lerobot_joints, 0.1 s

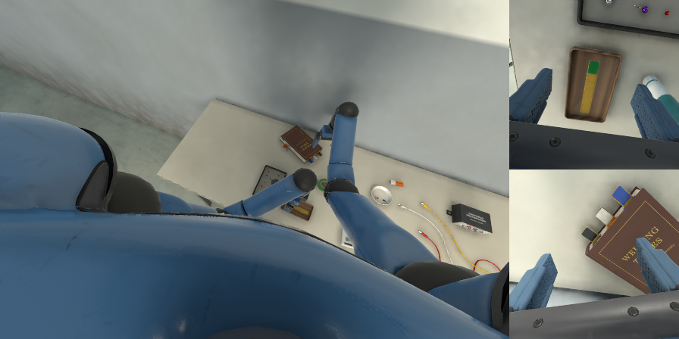R joints -2 34 69 0 -103 -9, 631 -193 106, 0 0 -100, -20 98 0, 94. L joints -51 7 106 0 -113 -50, 323 -85 88, 0 0 -100, 98 -19 0, 94. Torso joints 712. Base. Camera 89 16 816, 41 11 -91, 27 -96 0
{"right_j1.pos": -2.4, "right_j2.pos": 33.9, "right_j3.pos": 68.8, "right_j4.pos": -0.1, "right_j5.pos": -102.6, "right_j6.pos": -9.3, "right_grip.pos": 100, "left_j1.pos": -51.0, "left_j2.pos": 6.8, "left_j3.pos": 106.3, "left_j4.pos": 0.3, "left_j5.pos": -113.1, "left_j6.pos": -50.1, "left_grip.pos": 100, "t1.pos": 712.2, "forward.pos": 0.0, "left.pos": 0.0, "turn_left.pos": 0.0}

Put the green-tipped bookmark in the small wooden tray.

{"done": true}
